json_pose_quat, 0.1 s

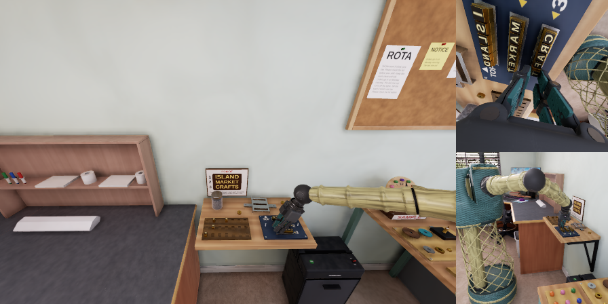R 607 -425 52, 9 36 -93, -97 25 0, 17. Base. Camera 140 -26 730, 88 -24 -41, -26 -96 0
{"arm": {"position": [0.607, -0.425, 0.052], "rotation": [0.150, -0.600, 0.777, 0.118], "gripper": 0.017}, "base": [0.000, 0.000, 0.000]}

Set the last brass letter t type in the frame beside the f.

{"arm": {"position": [0.606, -0.424, 0.052], "rotation": [0.150, -0.600, 0.777, 0.117], "gripper": 0.009}}
